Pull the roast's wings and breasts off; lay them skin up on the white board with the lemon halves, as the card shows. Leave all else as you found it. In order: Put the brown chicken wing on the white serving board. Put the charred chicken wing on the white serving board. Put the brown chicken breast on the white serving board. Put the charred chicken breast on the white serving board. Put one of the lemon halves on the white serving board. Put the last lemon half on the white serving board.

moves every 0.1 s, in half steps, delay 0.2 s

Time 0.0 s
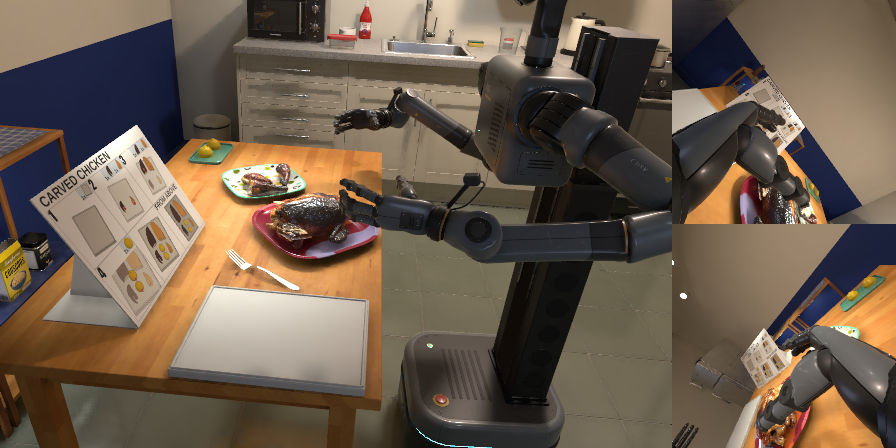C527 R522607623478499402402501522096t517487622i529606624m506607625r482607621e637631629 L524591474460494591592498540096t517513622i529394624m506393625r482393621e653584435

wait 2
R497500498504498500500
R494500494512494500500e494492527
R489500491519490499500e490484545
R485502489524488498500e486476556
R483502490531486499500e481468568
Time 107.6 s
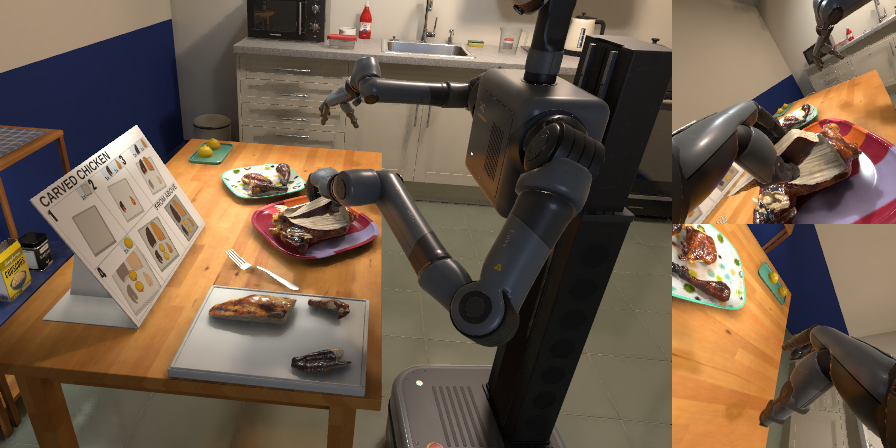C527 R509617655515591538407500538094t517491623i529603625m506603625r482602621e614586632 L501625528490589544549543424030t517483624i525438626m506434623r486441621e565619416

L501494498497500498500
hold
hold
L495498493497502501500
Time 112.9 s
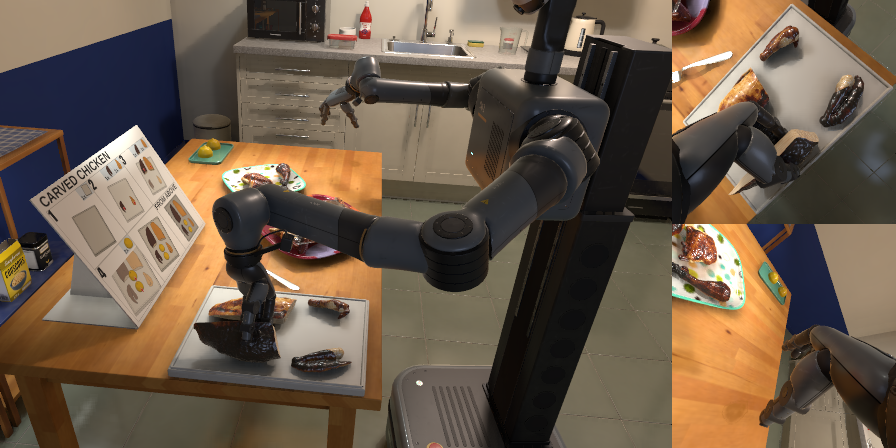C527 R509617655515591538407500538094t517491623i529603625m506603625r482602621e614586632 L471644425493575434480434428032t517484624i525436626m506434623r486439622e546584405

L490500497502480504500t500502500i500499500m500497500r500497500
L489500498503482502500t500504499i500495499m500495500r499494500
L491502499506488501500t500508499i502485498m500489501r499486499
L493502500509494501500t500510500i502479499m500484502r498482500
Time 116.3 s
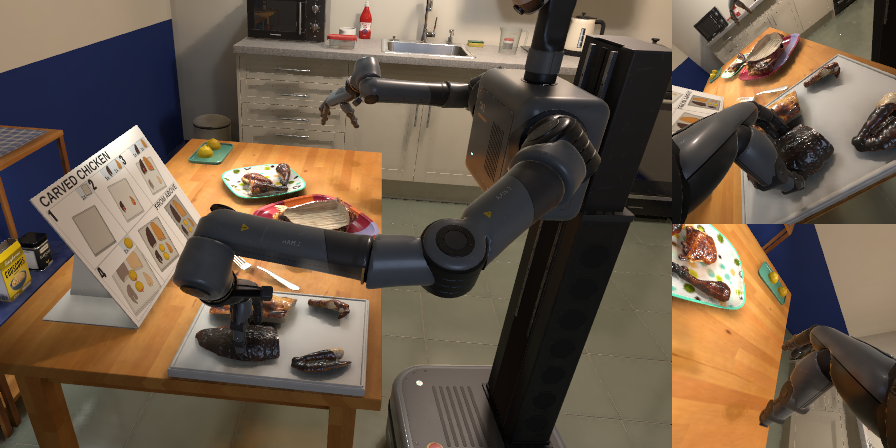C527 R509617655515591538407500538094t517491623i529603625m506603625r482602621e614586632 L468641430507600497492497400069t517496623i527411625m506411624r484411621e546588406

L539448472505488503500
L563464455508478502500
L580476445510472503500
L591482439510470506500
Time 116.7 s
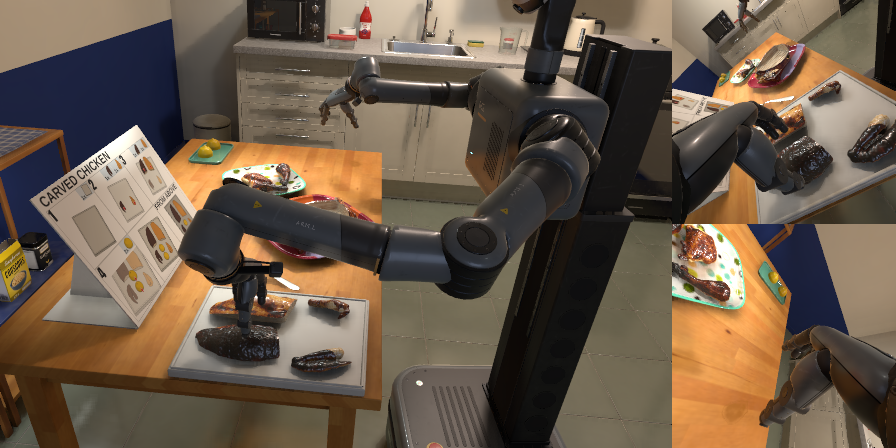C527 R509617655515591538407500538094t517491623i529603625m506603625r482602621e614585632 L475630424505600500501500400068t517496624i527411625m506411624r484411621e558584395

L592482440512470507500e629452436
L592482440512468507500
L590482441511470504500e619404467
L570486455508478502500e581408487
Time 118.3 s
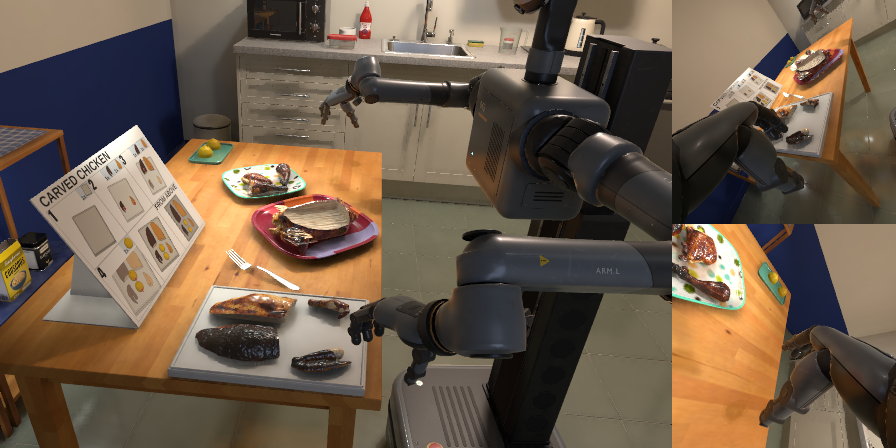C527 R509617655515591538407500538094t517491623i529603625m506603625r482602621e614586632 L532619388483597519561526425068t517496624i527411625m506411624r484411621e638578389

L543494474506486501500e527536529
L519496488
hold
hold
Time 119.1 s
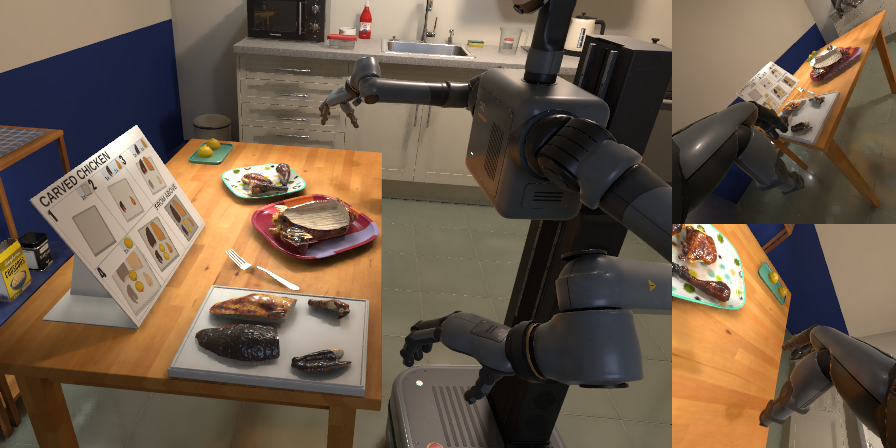C527 R509617655515591538407500538094t517491623i529603625m506603625r482602621e614586632 L544616380477595521570531435068t517496624i527411625m506411624r484411621e645587396

B500500491
B500500480
R502500501 L499500502 B500500468
B500500458
B500500450
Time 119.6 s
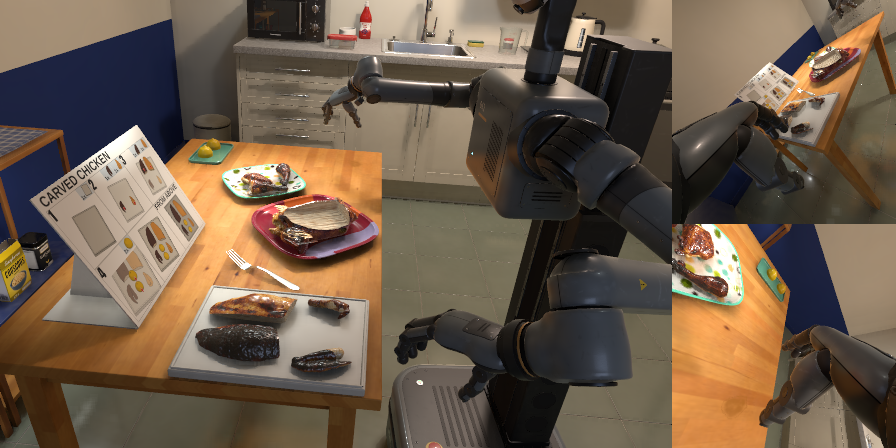C527 R515617658517591537409500541094t517491623i529603625m506603625r482602621e620585632 L540616383478595522568531433068t517496624i527411625m506411624r484411621e639587395

R502500501 L499500502 B500500443
B500500436
R502500501 B500500430
B500500425
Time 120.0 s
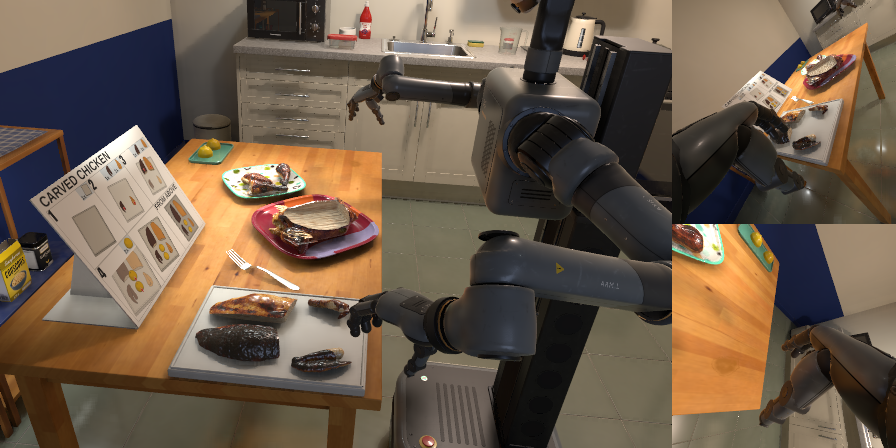C527 R539617673522591534416500555094t517491623i529603625m506603625r482602621e641586629 L521616397482595525556531423068t517496624i527411625m506411624r484411621e620587393

B500500421
R502500501 L499500502 B500500419
B500500418
B500500419
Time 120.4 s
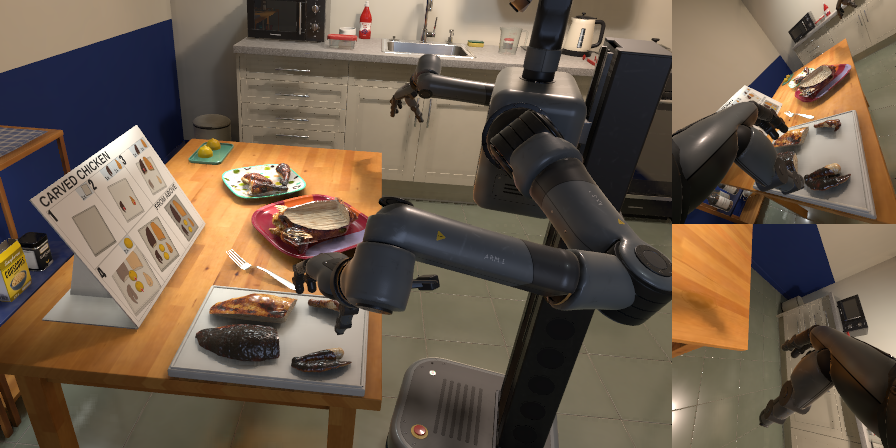C527 R578617686529591528431500572094t517491623i529603625m506603625r482602621e668586620 L498616421488595528538531413068t517496624i527411625m506411624r484411621e594587395

B500500420
B500500424
B500500429
B500500435
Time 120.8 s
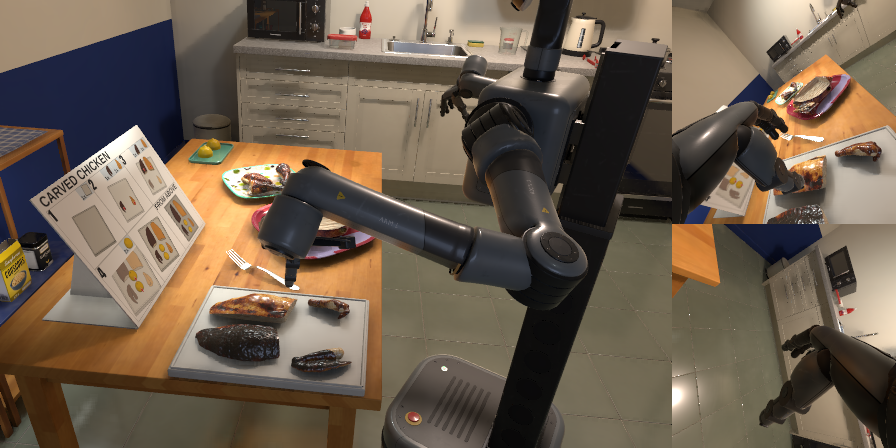C527 R627617690536591519452500588094t517491623i529603625m506603625r482602621e693586605 L479616456496595530513531406068t517496624i527411625m506411624r484411621e567587403

R498500499 L499500497 B500500442
B500500450
B500500459
R497498501 B500500469
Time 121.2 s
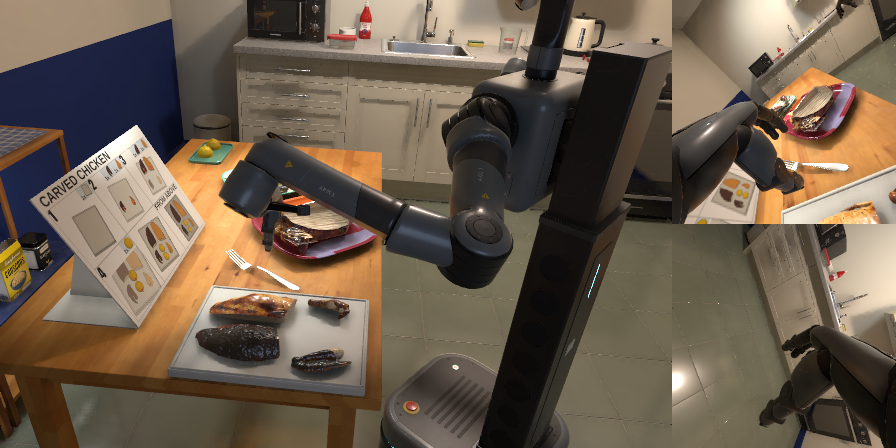C527 R656617686538591513467500594094t517491623i529603625m506603625r482602621e709586590 L473616478501595530498531405068t517496624i527411625m506411624r484411621e550587414

L501500498 B500500479
B500500490
R497500501 L500500496 B504500498
L499500497 B514500501
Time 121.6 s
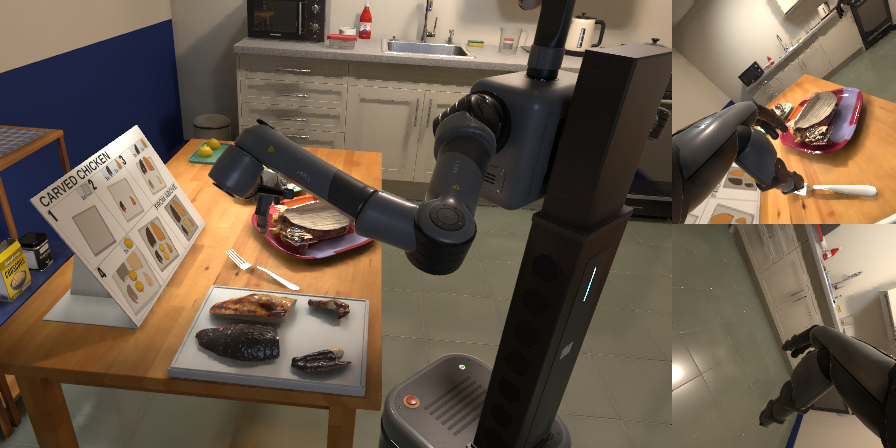C527 R671617682539591510475500597094t517491623i529603625m506603625r482602621e714586584 L471616491503595530490530405068t517496624i527411625m506411624r484411621e543587419

B528500501
B541500500
B551500500
B558500500
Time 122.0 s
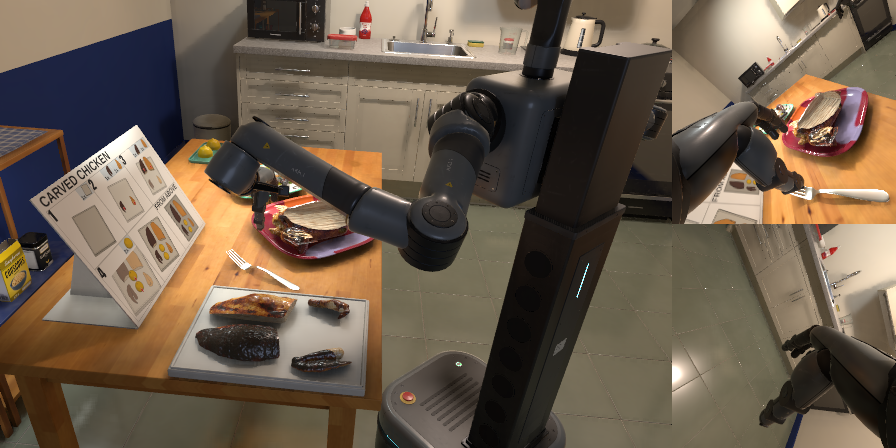C527 R666617688539591511475499597094t517491623i529603625m506603625r482602621e707586592 L466616496503595531490531405068t517496624i527411625m506411624r484411621e537587427

B561500499
B561500499
B558500499
B551500500
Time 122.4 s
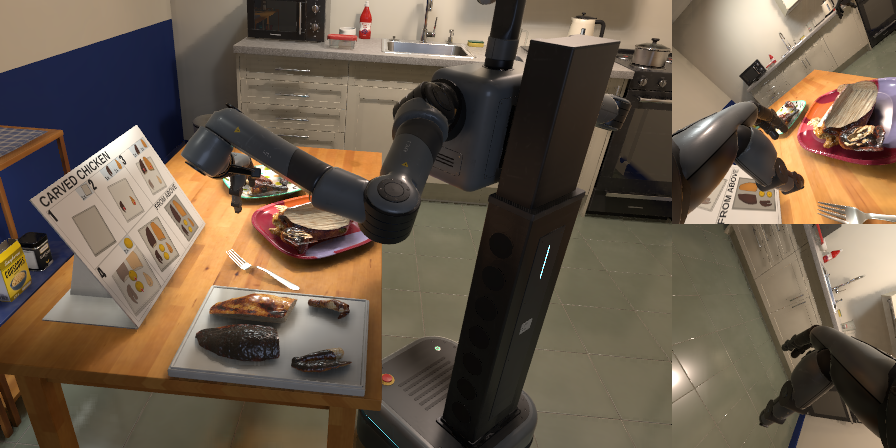C527 R650617708539591510475500597094t517491623i529603625m506603625r482602621e691586612 L450616516503595530490531405068t517496624i527411625m506411624r484411621e521587447

B541500500
B528500500
B514500500
B503500502
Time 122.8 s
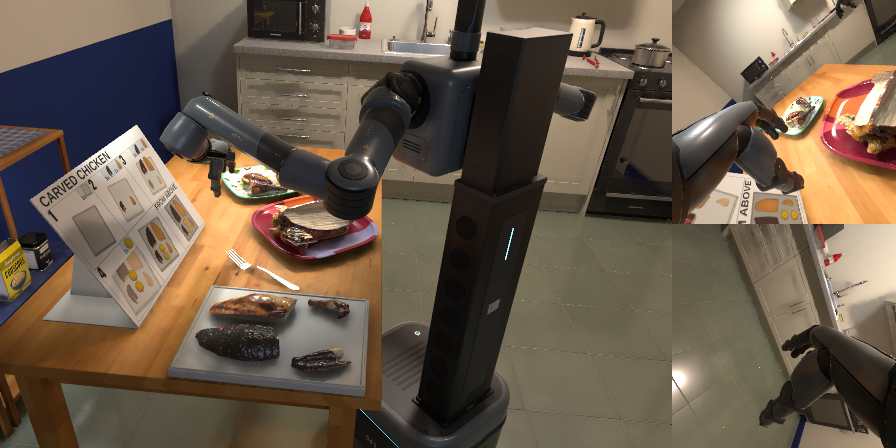C527 R637618724540591510475500597094t517491623i529603625m506603625r482602621e680586626 L437617533504595530490530405068t517496624i527411625m506411624r484411621e509587461

B499500508
B499500517
B500500527
L497500501 B500500535
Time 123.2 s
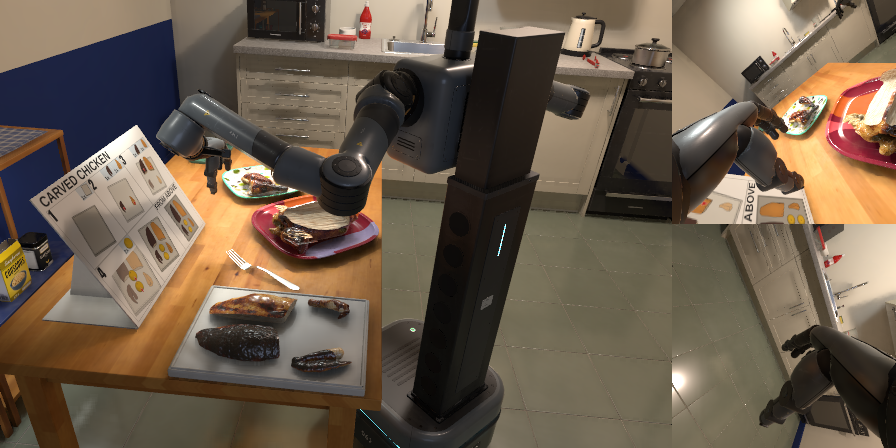C527 R634617725539591511474500597094t517491623i529603625m506603625r482602621e678586629 L436616532503595531491531405068t517496624i527411625m506411624r484411621e511587460

R497500501 L499500497 B500500541
B500500547
R498498499 B500500553
L500500500 B500500560
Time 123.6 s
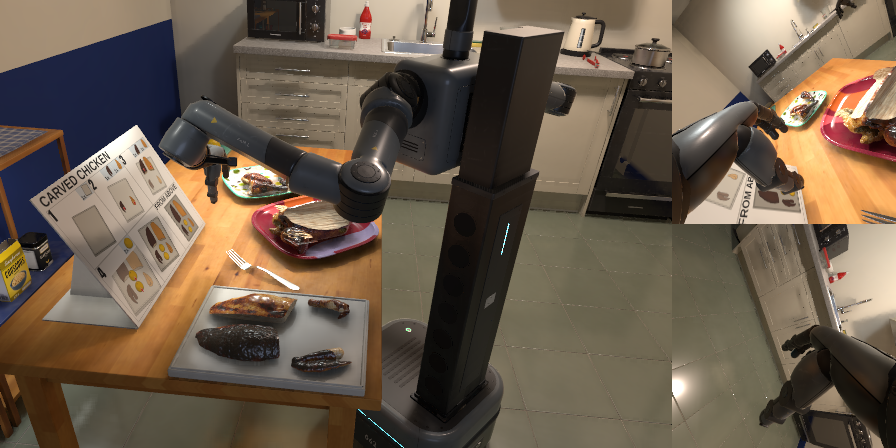C527 R615617730538591515464500593094t517491623i529603625m506603625r482602621e668586640 L439616516500595531501531405068t517496624i527411625m506411624r484411621e522587453

B500500565
L501500498 B500500570
B500500574
R498500499 L501500498500498500500 B500500578
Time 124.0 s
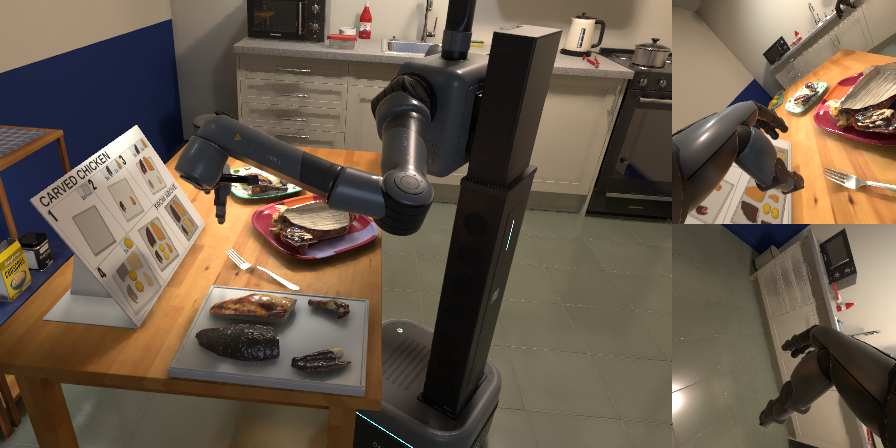C527 R581617733535591521448500585094t517491623i529603625m506603625r482602621e650585655 L448616491494595530518531407068t517496624i527411625m506411624r484411621e542587443

B500500581
B500500583
B500500585
B500500586
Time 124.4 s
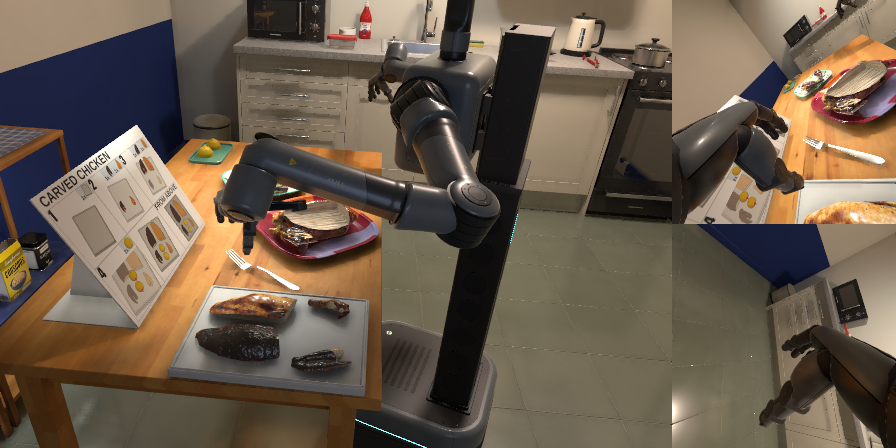C527 R534617726528591530427500568094t517491623i529603625m506603625r482602621e623585668 L469616457486595527543531415068t517496624i527411625m506411624r484411621e569587437

B500500585
B500500584
B500500582
B500500579
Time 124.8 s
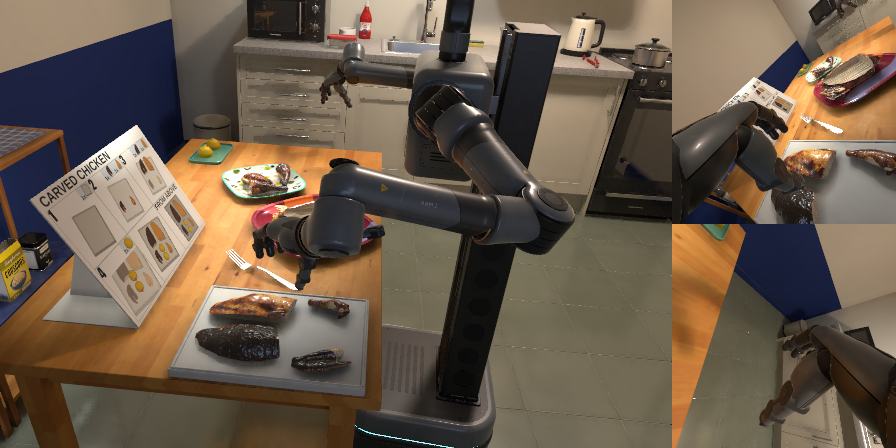C527 R491617709520591536412500548094t517491623i529603625m506603625r482602621e593585675 L496616432480595523563531428068t517496624i527411625m506411624r484411621e598587437

B500500575
B500500572
B500500567
B500500562
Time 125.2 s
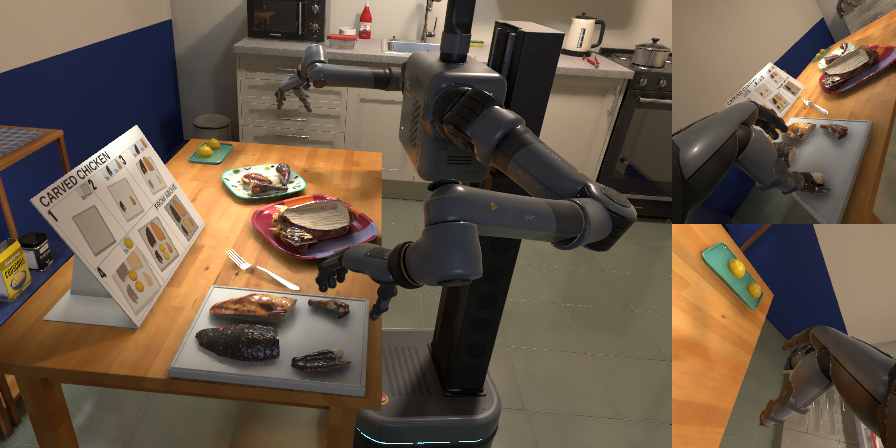C527 R462617687512591539404500529094t517491623i529603625m506603625r482602621e565585674 L522616417476595519576531443068t517496624i527411625m506411624r484411621e624587444

R501500503 L499500502 B500500555
B500500549
B500500542
R502500501 B500500535
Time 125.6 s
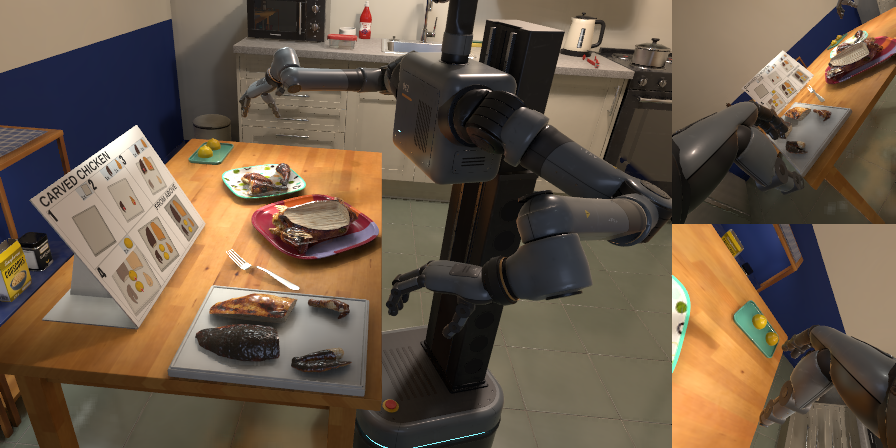C527 R437617661504591540401500510094t517491623i529603625m506603625r482602621e544585669 L549616408472595513586531458068t517496624i527411625m506411624r484411621e641587452

L498500499 B500500527
R502500501 B500500519
L497498501500502500500 B500500511
R501500503
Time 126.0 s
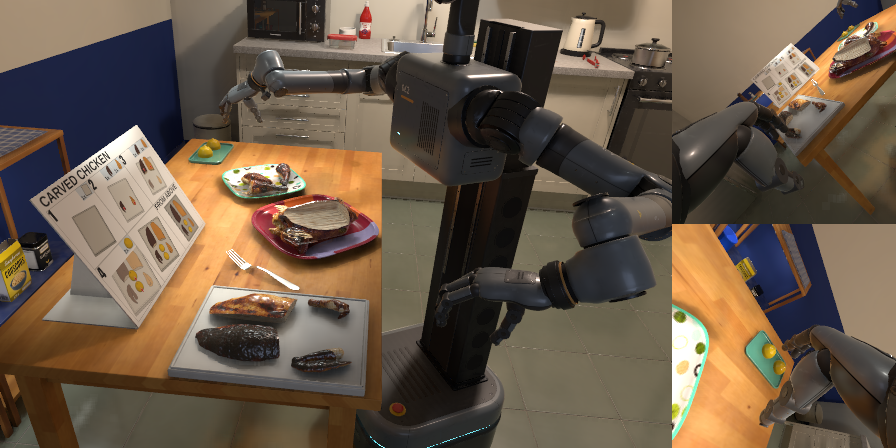C527 R429617648501591541400500501094t517491623i529603625m506603625r482602621e534586665 L562616406471595511589531466068t517496624i527411625m506411624r484411621e650587458

hold
hold
hold
hold
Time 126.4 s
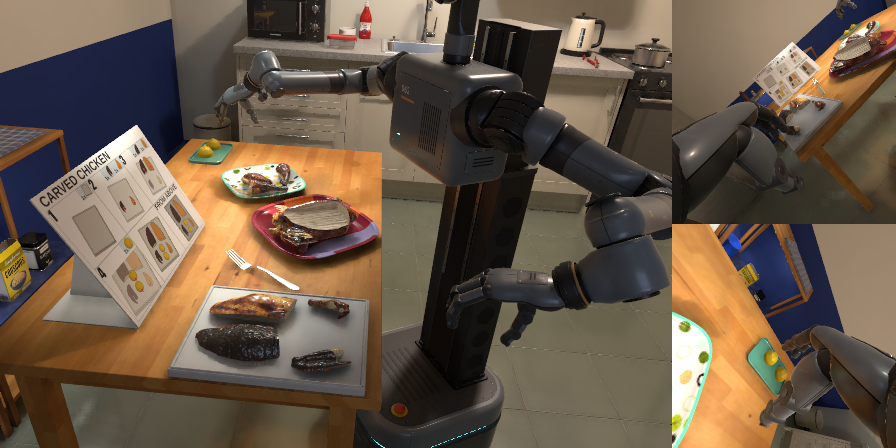C527 R428617647500591541400500501094t517491623i529603625m506603625r482602621e534586665 L562616406471595511589531466068t517496624i527411625m506411624r484411621e650587458

R493504505500496500500t500507501i500496500m500496500r500495500
R482510511500492500500t500512501i499491500m500491500r501490500
R467516520500484500500t500513500i499489500m500488500r501487500
R453524528500478500500t500510500i499490500m500488500r501488500
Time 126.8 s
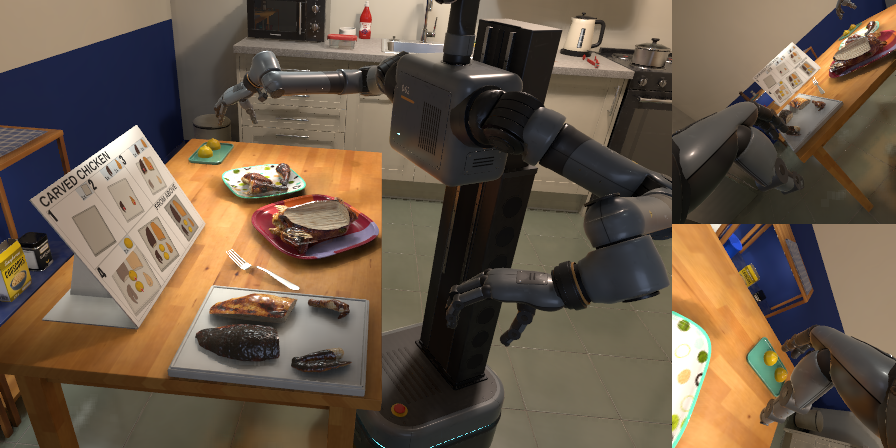C527 R426618649499591541400500498083t517498624i528597625m506598625r483597621e533586665 L562616406471595511589531466068t517496624i527411625m506411624r484411621e650587458

R439532537500472500500t500501500i500499500m500499500r500495500
R429536542500468500500t500508500i500494500m500497500r500497500
R427538543499466502500t500502500i500497500m500497500
R428536541499464502500m500495500
